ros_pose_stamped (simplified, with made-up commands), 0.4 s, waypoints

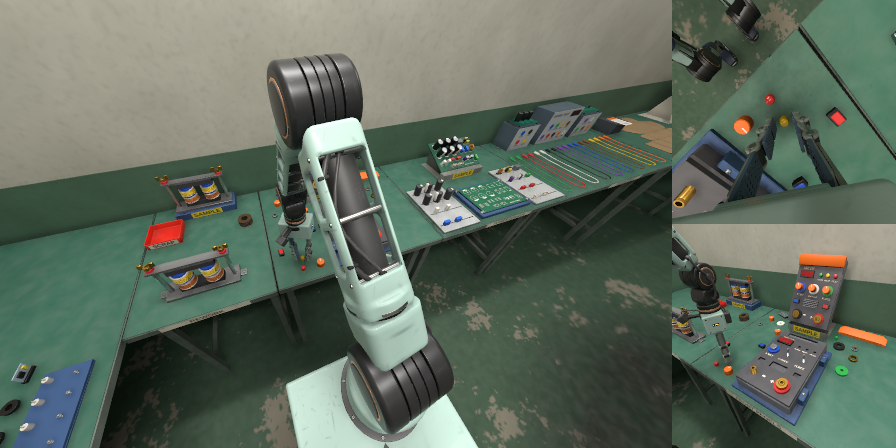R 479 38 30, -1 0 -100, 49 87 0, 30. Base. Camera -5 105 682, 64 -26 -72, -37 -93 0
pose: {position: {x: 0.4793, y: 0.0384, z: 0.0302}, orientation: {x: -0.252, y: -0.968, z: 0.001, w: 0.005}}
gripper: {position: 0.0298}
base: {forward: 0.0000, left: 0.0000, turn_left: 0.000}

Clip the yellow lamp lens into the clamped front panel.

pose: {position: {x: 0.4794, y: 0.0384, z: 0.0307}, orientation: {x: -0.252, y: -0.968, z: 0.001, w: 0.005}}
gripper: {position: 0.0000}
